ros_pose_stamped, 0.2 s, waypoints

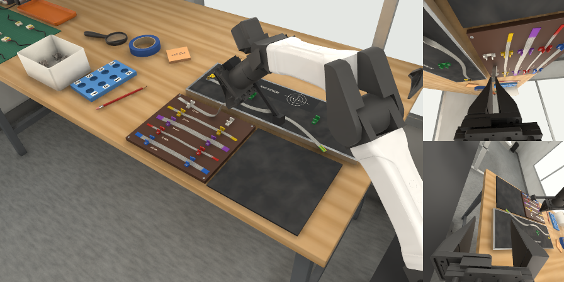R 231 -108 939, 30 80 -52, 87 0 50, 75. L 631 87 885, 68 0 -74, 0 100 0, 7. Camera 165 659 1498, 49 -51 -71, -76 -64 -7
right_pose: {position: {x: 0.2312, y: -0.1085, z: 0.9389}, orientation: {x: -0.531, y: -0.693, z: -0.467, w: 0.141}}
right_gripper: {position: 0.0750}
left_pose: {position: {x: 0.6308, y: 0.0869, z: 0.8847}, orientation: {x: 0.000, y: 0.932, z: 0.001, w: 0.363}}
left_gripper: {position: 0.0073}

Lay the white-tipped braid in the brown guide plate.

right_pose: {position: {x: 0.2313, y: -0.1086, z: 0.9388}, orientation: {x: -0.531, y: -0.693, z: -0.467, w: 0.141}}
left_pose: {position: {x: 0.6298, y: 0.0776, z: 0.8868}, orientation: {x: -0.022, y: 0.934, z: 0.008, w: 0.357}}
left_gripper: {position: 0.0071}
